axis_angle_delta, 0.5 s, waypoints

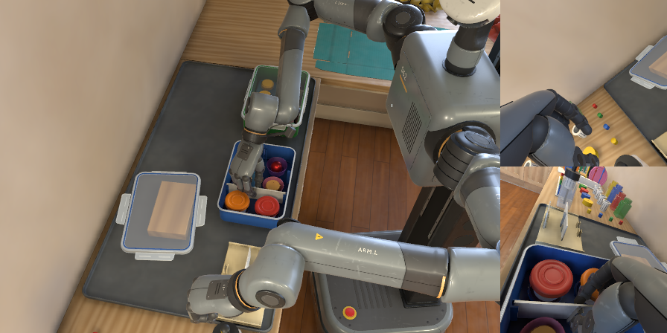R 475 -5 49, -17 9 -98, 67 74 -5, 4, tips 17 32 124, 25 60 125, 6 44 75, -13 41 66. L 581 419 265, 0 1 -100, -97 26 0, 14, tips 17 -25 124, 25 -69 126, 6 -44 78, -13 -40 67. Camera 549 785 1126, -5 -63 -78, -100 7 0

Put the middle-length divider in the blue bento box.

right position: 0.0 0.0 0.0; gripper: 0.3; thumb: 0.0 0.0 0.0; index: 0.0 0.0 0.0; middle: 0.0 0.0 0.0; ring: 0.0 0.0 0.1
left position: -0.1 0.0 0.0; rotation: 0.37 0.08 -0.92 0.2; gripper: 9.6; thumb: 0.0 3.8 -0.2; index: 0.3 -3.8 -0.3; middle: 0.0 -5.9 4.7; ring: 0.0 0.0 -0.1
